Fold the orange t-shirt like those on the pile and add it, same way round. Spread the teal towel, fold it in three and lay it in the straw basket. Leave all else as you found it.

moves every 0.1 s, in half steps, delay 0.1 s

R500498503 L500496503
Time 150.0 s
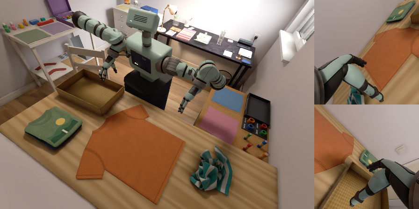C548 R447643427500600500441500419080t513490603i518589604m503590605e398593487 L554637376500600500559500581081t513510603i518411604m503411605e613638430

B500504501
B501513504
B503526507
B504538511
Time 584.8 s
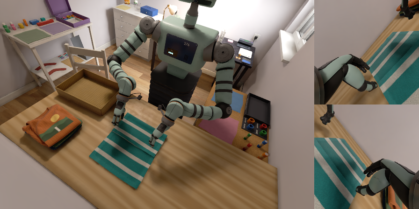C548 R470668365495599487466486407039t513514605i518565606m503565606e448640459 L519668339492599488556514582039t513487605i518435605m503435605e608642378

R501498502
hold
hold
Re494498495 Le496504495
R500496503e492504493 L501496502e497508492
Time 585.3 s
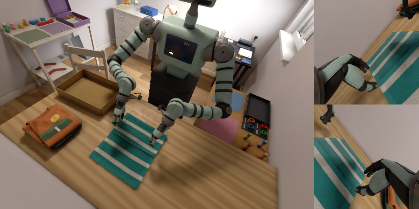C548 R471668365495599487466486407039t513513605i518566605m503565606e448640459 L519668339492599488556514582040t513487605i518434605m503435605e608642378

Re495512494 Le497514492
R501494502e495514491 Le494516492
Re494518489 Le494518489
R501494502e494522489 L501494502e493522488
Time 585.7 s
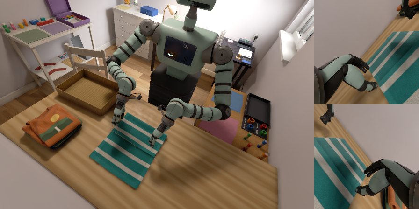C548 R470668365495599487466486407039t513513605i518566605m503565606e446643458 L519668339492599489556514582040t513487605i518434605m503435605e607646376

Re495524486 Le492524486
Re493524485 Le491526485
Re492526483 Le491528485
Re491528482 Le489528483
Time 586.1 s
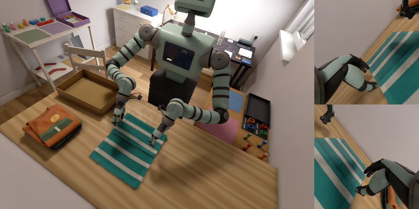C548 R470668365495599487466486407039t513513605i518566605m503565606e445647456 L519668339492599488556514582040t513487605i518434605m503435605e606650374

Re492528481 Le488528481
Re492528481 Le488528481
Re491526479 Le487526480
Re490526477 Le484528479
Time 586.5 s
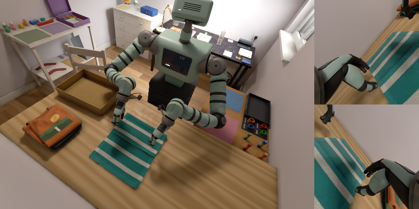C548 R470668365495599487466486407039t513513605i518566605m503565606e443654452 L519668339492599488556514582040t513487605i518434605m503435605e604657370

Re492528476 Le484528479
Re492526476 Le486526478
Re492524476 Le484524477
Re490524475 Le484524477
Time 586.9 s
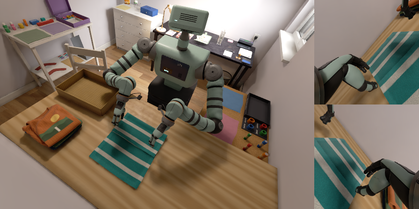C548 R470668365495599487466486407039t513513605i518566605m503565606e441660447 L519668339492599488556514582040t513487605i518434605m503435605e601663365

Re492522476 L501496504e483522478
Re493518478 Le485518481
R502498503e494512482 L500498503e489514483
Re493512485 Le492512486
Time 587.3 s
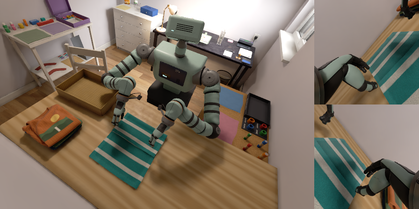C548 R470668365495599487466486407039t513513605i518566605m503565606e438665441 L519668339492599488556514582040t513487605i518434605m503435605e598668359

R501498502e496510488 Le491508489
Re497508490
L501500502
hold
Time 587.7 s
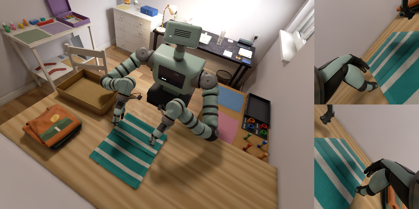C548 R470668365495599487466486407039t513513605i518566605m503565606e438666439 L519668339492599488556514582040t513487605i518434605m503435605e597669357

hold
hold
hold
hold
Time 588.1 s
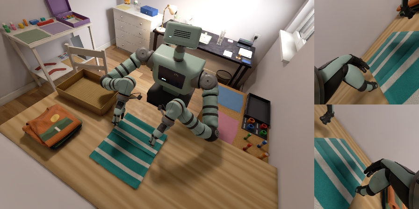C548 R470668365495599487466486407039t513513605i518566605m503565606e438666439 L519668339492599488556514582040t513487605i518434605m503435605e597670357

R490500490502500499500i500499500 L495498486502500499500
R478502474t500501500 L487500467503500498500t500499500
R465504461504500499500 L481504449503502498500i500501500
R456508450506500498500m500499500 L477506437503502498500i499500500
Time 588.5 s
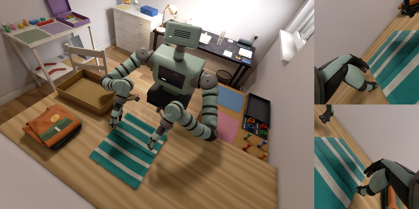C548 R467669361496599488466487407039t513513605i518565605m503565606e438666439 L517669334493599490556512582039t513487605i518434605m503435605e595669357

R457512448504500499500i500499500 L476510433503502498500t500495499i500503500m500502500
R459516448504500499500 L475514436503502498500t500499500i500502500
R462518451504500499500t500501500i500499500m500499500 L476518440503502498500t500495500i500503500
R464520454503500498500 L475520446503502498500t500501500i500500501
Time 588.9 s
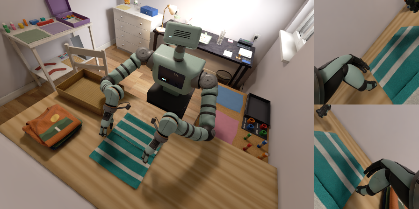C548 R457672349497600493466493406038t513514605i518564605m503564606e440665435 L511672319496600494558507581035t513484604i518437605m503436605e590667356

R467524455503500498500t500505499i500497499m500498499 L477524447503502498500i500501500
R468526456503500500500t500501500i500499500m500499500 L476526450503500498500
R471530459503500500500 L479530453502500499500i500500499
R474534460 L480534458
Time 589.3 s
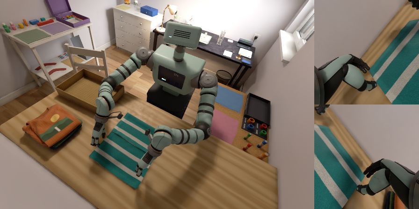C548 R450678338499600497466497406034t513516604i518563605m503563605e443662430 L506678307498600498559503581035t513485604i518438605m503437605e583664356

R480538465500500500500 L483536465500500500500i500499500
R485538474500500500500 L486538473
R491530482500500500500 L490530480499500498500
R496520488 L491520489
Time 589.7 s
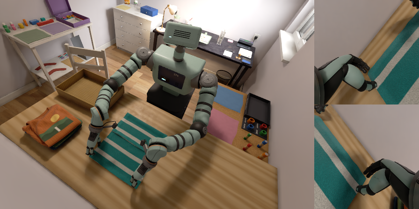C548 R445688330500600499466499406035t513515605i518563605m503563606e448661425 L501688299499600499559501581036t513485604i518437605m503437605e576662357

R499510496 L498510497500500500500
hold
hold
hold
R501500502 L501500502
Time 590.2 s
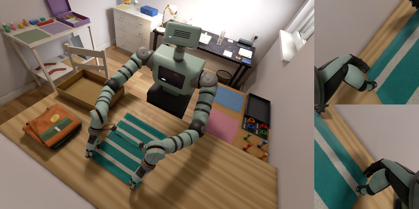C548 R445689329500600498466498406035t513515605i518563605m503563606e449662425 L501689298500600499559501581036t513485604i518437605m503437605e575662358

R501504502 L501504502
R502510503 L502510503
R502512503 L502512503498500501500
R502512503 L502512503
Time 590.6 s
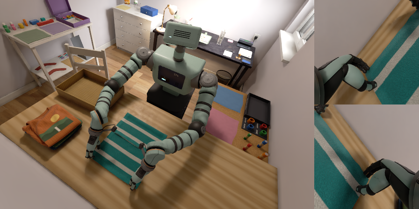C548 R445691329499600498466498406035t513515605i518563605m503563606e449662425 L501691298500600499559501581036t513485604i518437605m503437605e575662358

R502510503 L504510502
R502508503 L504506502
R501510502 L503508500
R500510500t500499500 Li500501500
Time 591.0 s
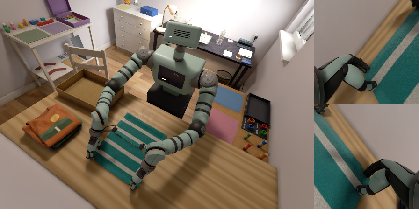C548 R445693329499600498466498406034t513516605i518563605m503563606e450663425 L501693298499600498559502581035t513484604i518437605m503437605e576664358

hold
Lt499501501
hold
Rt500501500i500498500m500498500 Lt499499500i500502500m500502500
Rt500507499i500495499m500497499 Lt500492498i500506499m500503499
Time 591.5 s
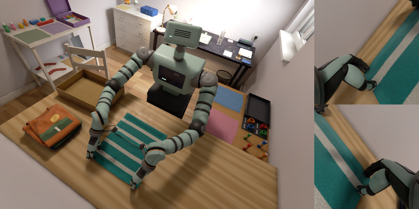C548 R445693329499600498466498406034t513516604i518563605m503563605e450663425 L501693298499600498559502581034t513483604i518437605m503437605e575663358

R501510502t501514497i500491498m500495498 L501508502t501483496i500512498m500506499
Rt502519495i500488497m500494498 Lt502478494i500514497m500507498
Rt502519495i500489498m500494499 Lt502481495i499512497m500507499
Rt502514496i500491498m500494499 Lt501490497m500505499
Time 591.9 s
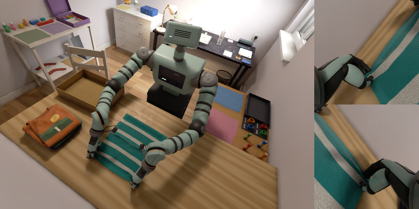C548 R445693329499600498466498406013t513529601i518553603m504557603e450663425 L501693298499600498559502581009t514467601i518448603m503444603e576664358

R501504504t500504500i500496500m500497501 Lt499500501i500502500m500502501
Rt500498501i500499500 Lt499503502i500501501
Rt499496502i500500501 Lt499505502i500499501m500500501
Rt499496502 Lt499505502m500500501
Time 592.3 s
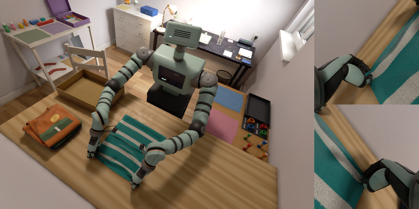C548 R445693329499600498466498406006t514534601i518551603m504553603e450664425 L501693298499600498559503581006t514467601i517449604m503447604e576664358

Rt499494502i500502501m500501501 Lt499506502i500498501m500499501
Rt499491502i500505501m500503501 L502504503t499509502i500495501m500497501
Rt499489503i500507502m500504502 Lt499510502i500494501m500496501
Rt499489503m500505502 Lt500510502i500494501m500496501
Rt500490503i500506502 Lt500510502i500494501m500496501
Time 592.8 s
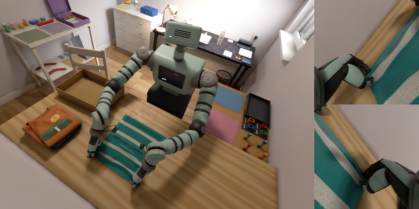C548 R445693330499600498466498406014t513528603i518554604m504555604e450663425 L501693298499600498559503581015t513473603i517446604m503445604e576664358

Rt500492502i500504501m500502501 Lt500507502i501497501m500498501
R500508503 Lt500506502
Rt500493501m500501501 Lt500499500i500501500
Lt501493499i500505499m500502500
Rt500497501i500498500m500498500 L502508503t501487497i499509498m500504499
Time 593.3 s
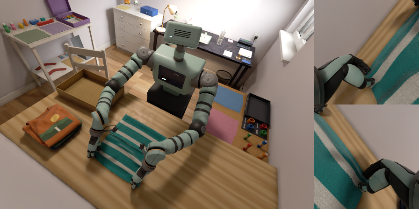C548 R445693330499600498466498406021t512524604i518557606m504557605e450663425 L502693298499600498559502581019t513475604i518444605m503443605e576664358

Rt501505499i500496499m500498499 Lt502480493i499513496m500507498
R500510503t501514496i500491497m500495498 Lt502481492i499513495m500508497
Rt502521493i499487496m500494498 Lt501489496i500508498m500505499
R500508503t502520493i499488496m500494498 Lt501491497i500507498
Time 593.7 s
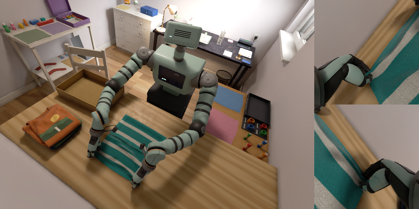C548 R445693330499600498466498406005t513534601i518550603m504552603e449664425 L502693298499600498559502581002t514465601i517450603m503450603e576664358

Rt502515493i499489496m500495498 Li500508498
Rt502514494m500495499 Lt500492497i500507498
R501506504t502515493i500488496 L502504503t501490496i500508497m500503499
Rt503516493m500494499
Rt503517492i500487495 Lt501484493i499512495m501505498
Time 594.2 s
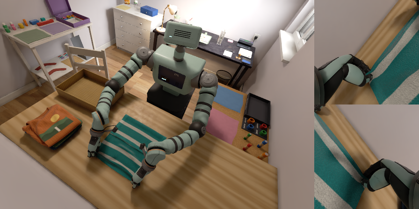C548 R445693330499600498466498406002t513535601i517549603m503551604e449664426 L502693299499600498559503581002t514465602i518450604m503450603e577665358

R501506504i499486495m500493498 L502504503t502483492i499514495
Rt502518492
R501506504 L504504502t502483492m500505499
Rt502519491i499486494m501493497 Lt502482491i500515494m500506498
Ri499485494 L502504503
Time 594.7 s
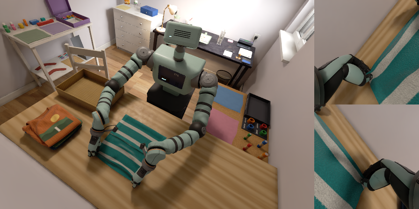C548 R446693330499600497466497406001t513536602i518549604m503550604e449664426 L502693299498600498559503581000t514464602i518450604m504452604e577665358

R501506504
Rm500492497
hold
Rt502519491 Li498515494
hold
R501506504 L502504503t501481491
R502498506500500500500t502520490i498485493 L502496506500500500500m500506498
R503488510 L503486508
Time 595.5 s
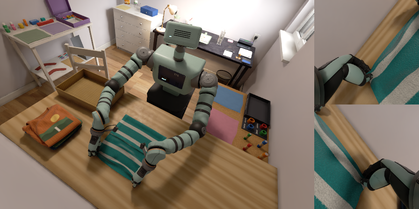C548 R446693330499600498466497406001t514535602i519548605m503549604e449664426 L502693299499600498559503581000t515464602i519450604m504452604e577665358

R508476517498500501500 L504474512498500501500i498516494
R512464521497500502500 L506462518497500502500t501480490m500506497
R514458527494500502500 L511460524495500504500i498517493m500506497
R515460529494500502500 L514462527495500504500m500506497
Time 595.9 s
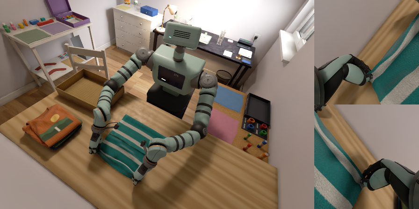C548 R447688334498600496466495406001t514535602i519548605m503549604e446665430 L503687302497600496559505581000t514464603i517451605m503453604e581666358

R516466528496500501500 L515464529495500504500
R514468527494500502500 L518468529495500504500
R515470529494500502500 L518470529495500504500
R517470532494500502500 L517468532495500504500
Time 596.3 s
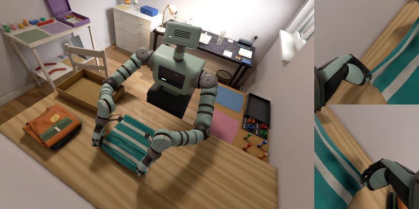C548 R450681339497600491466490406000t514535602i519548605m503549604e443666432 L506681307494600492559510580000t512464602i513450605m503454603e585667358

R517468532494500502500 L519468534495500504500
R519468534494500502500 L519468534495500504500
R517468535494500502500 L517470535495500504500
R517470535494500502500 L517470535495500504500
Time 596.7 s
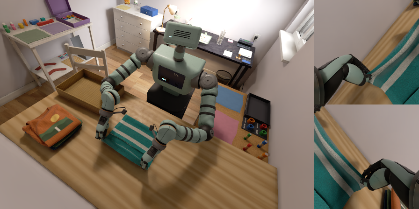C548 R454675346495599486466485407000t514536602i519548605m503549604e441668436 L509674314491599488558515580000t512464602i513450605m503454603e590669358

R520474535494500502500 L517472535495500504500
R520478535494500502500 L520476535495500504500
R520482535494500502500 L520482535495500504500
R518486536494500502500 L520488535494500505500
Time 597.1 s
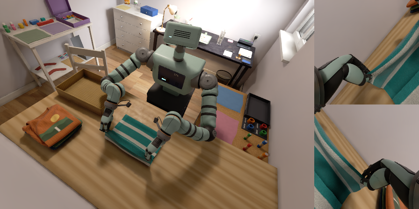C548 R458669354492598480466479408000t514536602i519548605m503549604e438669441 L514668322488598483557521579000t512464602i514450605m503454603e595671358

R519494538492500503500 L519494538492500503500
R519500538490500503500 L519500538492500503500
R521504540490500503500 L521506540492500506500
R521508540492500503500 L521508540491500507500
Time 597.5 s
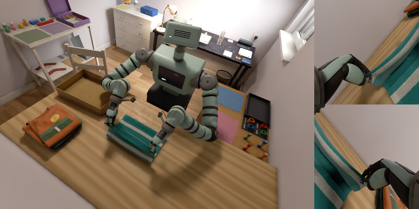C548 R462668361490596474467472410000t514536602i519548605m503549605e437672445 L517668329485596478557527578000t512464602i514450605m503453604e599674359

R522514541492500503500 L521510540492500506500
R497496502500500500500 L491494492503500498500
hold
hold
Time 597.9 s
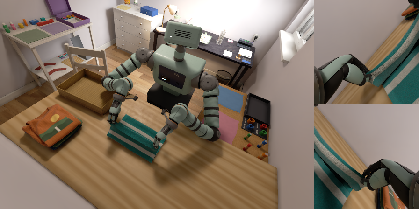C548 R464668364489595471467469411000t514536602i519548605m503549605e436673447 L520669333482595474556531577000t512464602i514450605m503453604e602677361

hold
hold
hold
hold
